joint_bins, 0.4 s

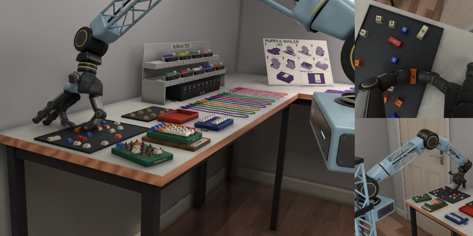R joints 26 58 12 72 12 58 -26, 838 -167 5, -1 38 -93, 100 0 -1, 17, tips 0 -22 158, 30 125 156, 0 19 160, -30 127 155. Torso joints 454. Camera 286 900 340, 21 -95 -24, -97 -23 4

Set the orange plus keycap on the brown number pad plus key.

128 128 128 128 128 128 128 13 128 132 127 128 128 128 128 124 128 128 128 128 128
